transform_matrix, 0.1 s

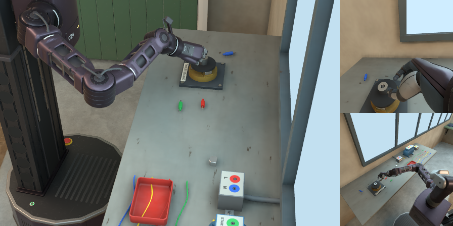R 538 44 124, 4 71 -71, 100 -7 -1, 11, tips 13 22 104, 14 54 104, 5 37 61, -8 34 55, -18 33 49. Base. Camera 809 -1429 1148, -18 74 -65, 97 24 -1
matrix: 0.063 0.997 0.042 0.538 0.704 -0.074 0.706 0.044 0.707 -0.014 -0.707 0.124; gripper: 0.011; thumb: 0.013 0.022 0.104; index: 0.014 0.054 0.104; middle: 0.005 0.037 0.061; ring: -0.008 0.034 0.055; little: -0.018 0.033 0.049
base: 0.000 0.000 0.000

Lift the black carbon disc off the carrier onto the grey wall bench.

matrix: 0.067 0.996 0.060 0.549 0.703 -0.090 0.706 0.056 0.708 -0.005 -0.706 0.107; gripper: 0.026; thumb: 0.012 0.013 0.105; index: 0.013 0.066 0.106; middle: 0.005 0.037 0.062; little: -0.018 0.033 0.050
